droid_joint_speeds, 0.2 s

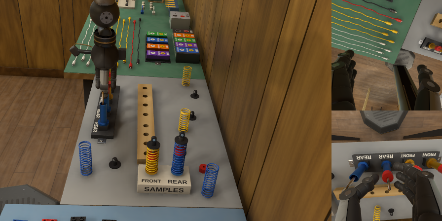R joints 106 31 -114 123 -67 3 100, 418 -113 928, 0 5 -100, 18 98 5, 35, tips 0 -25 145, 23 22 146, 0 27 147, -23 23 146. L joints 140 49 -130 123 -74 26 -114, 445 276 1080, 0 0 -100, 0 -100 0, 126, tips 0 76 145, 23 -74 147, 0 -74 147, -23 -74 147. Torso joints 751. Base. Camera 312 -1001 1451, 27 79 -55, 96 -27 8

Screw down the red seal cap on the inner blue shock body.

[0.15, -0.12, -0.19, -0.06, 0.14, 0.14, -2.05, 0.75, 0.000, 0.000, 0.000, 0.000, 0.000, 0.000, 0.000, -0.006, -0.004, 0.000, 0.000, 0.000, 0.00, 0.00, 0.00, 0.00, 0.00, 0.00, 0.00, 0.00, 0.000, 0.000, 0.000, 0.000, 0.000, 0.000, 0.000, 0.000, 0.000, 0.000, 0.000, 0.000, 0.001, 0.000, 0.000, 0.00]
